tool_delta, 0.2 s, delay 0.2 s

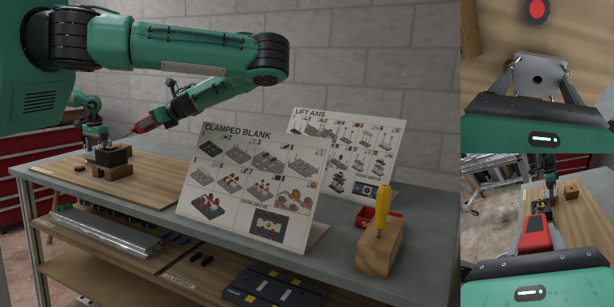R -277 248 1233, -77 43 48, 53 1 85, 42. L -563 428 1507, -1 100 1, -84 -1 55, 88. Base. Camera 490, 0 28 96, 100 0 0

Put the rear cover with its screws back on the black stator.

R519494498518475490487 L500501495500500500482 B500500500
